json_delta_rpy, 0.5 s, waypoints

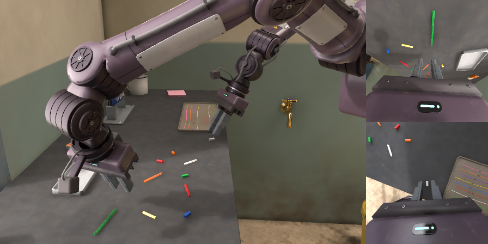R 413 253 833, 17 47 -86, 94 -34 0, 21. L 292 645 859, 22 -45 -86, 90 44 0, 21. Camera -220 926 1208, 71 -61 -36, -65 -76 0

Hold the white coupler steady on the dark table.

{"right": {"position": {"x": -0.3, "y": 0.1, "z": -0.3}}, "left": {"position": {"x": -17.5, "y": 51.7, "z": -27.0}, "rotation": {"roll": 0.5, "pitch": 0.0, "yaw": 5.7}}}
